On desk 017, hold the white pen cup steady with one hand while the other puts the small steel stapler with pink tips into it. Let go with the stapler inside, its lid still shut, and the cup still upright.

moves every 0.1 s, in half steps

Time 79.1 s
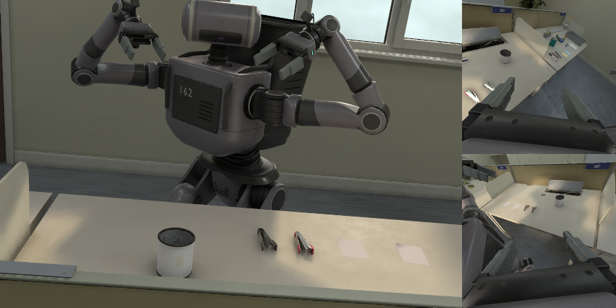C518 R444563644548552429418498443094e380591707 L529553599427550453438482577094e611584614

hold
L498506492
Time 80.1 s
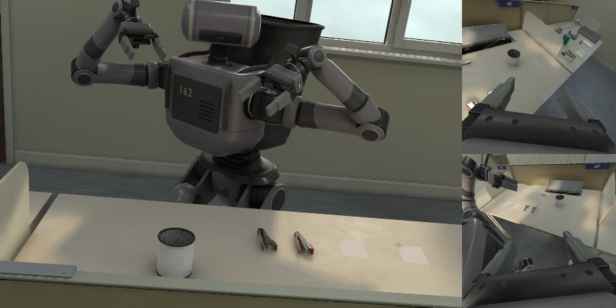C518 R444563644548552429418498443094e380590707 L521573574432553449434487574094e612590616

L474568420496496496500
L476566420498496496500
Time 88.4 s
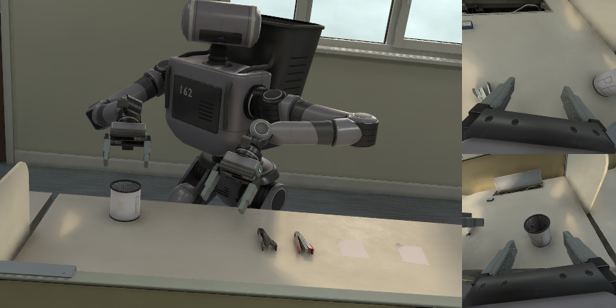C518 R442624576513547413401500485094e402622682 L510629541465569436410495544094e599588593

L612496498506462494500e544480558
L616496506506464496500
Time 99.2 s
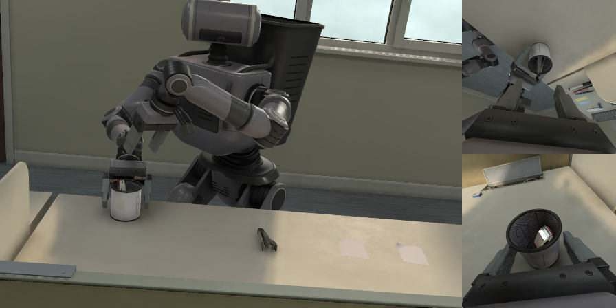C518 R447644555513547413401500486094e418623671 L454603552461589524427487432066e531587569

L514528514458536500530
R498498508 L514530516456538500500
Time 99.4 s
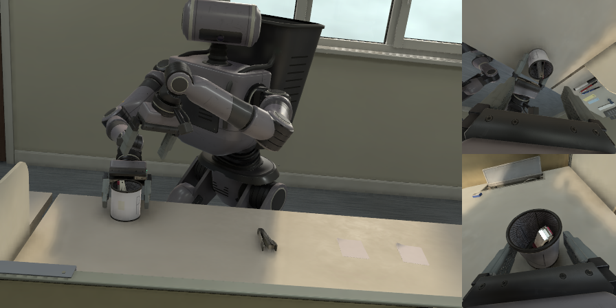C518 R447643555513547413401500486094e418623671 L456606553464592514419476446093e534588568

R496494522 L512528514458538502500
R492486542 L512528516456538502500
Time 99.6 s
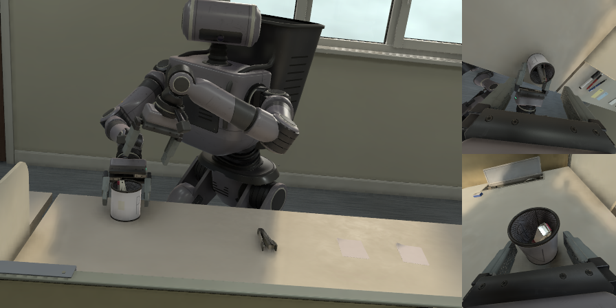C518 R446643558513547413401500486094e416624672 L457609555464593504413468462093e538590568

R490478564 L512526514456538500500
R486466578 L512526516456538500500
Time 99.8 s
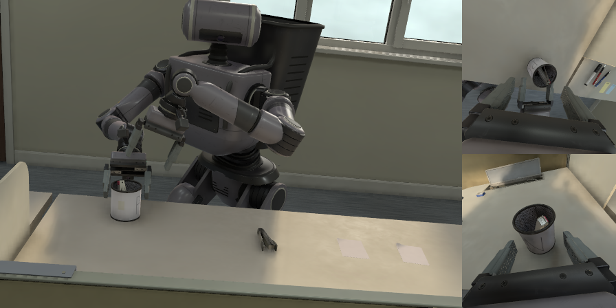C518 R445640565513547413401500486094e411626677 L458612556464593493409463480093e542591568

R486456586 L510526516456538500500
R488448582 L510526516456538500500
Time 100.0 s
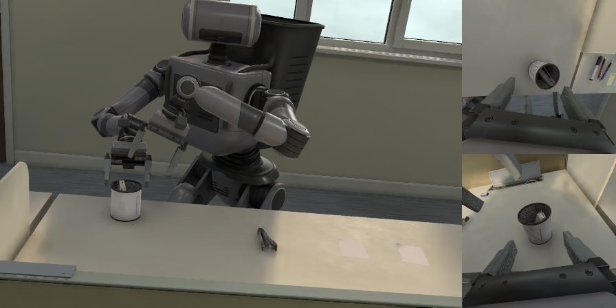C518 R444635575513547413401500486094e406628682 L460615558462591483408461500093e546592568

R488448576 L510524516456538500500
R490458558 L510524516458538502500
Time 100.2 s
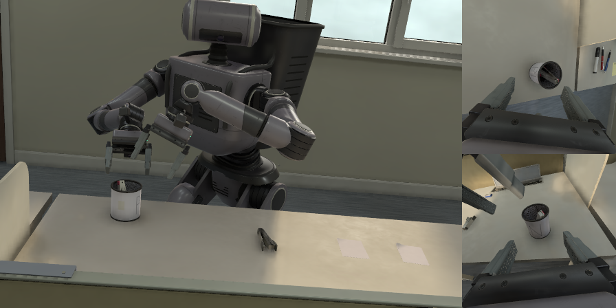C518 R443631581513547413401500486094e401627687 L460617559460588475409462514093e550593568

R494470540 L510522516458538502500
R498480522 L510524518456538500500
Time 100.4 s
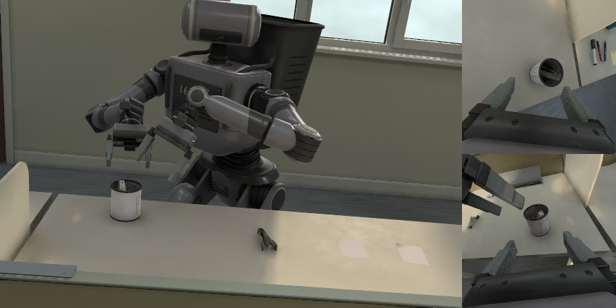C518 R442627586513547413401501486094e399627690 L462620561454582466413467537093e554595569

R498490510 L508524518456538500500
L508522518456536502500
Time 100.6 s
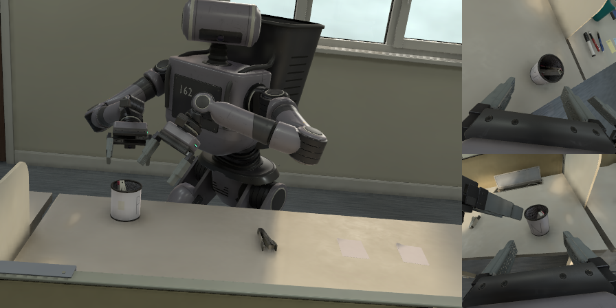C518 R442626587513547413401501486094e398626690 L463623563448575459420474554093e558596570

L508522518456536502500
L508520520458536500500
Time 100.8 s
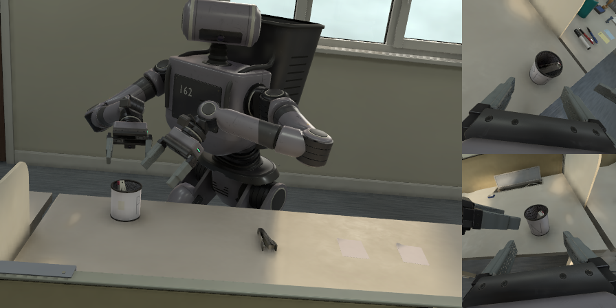C518 R442626587513547413401501486094e398626690 L464625565442568455428484567093e563598571

L506518520462534500500
L504516516470528500500
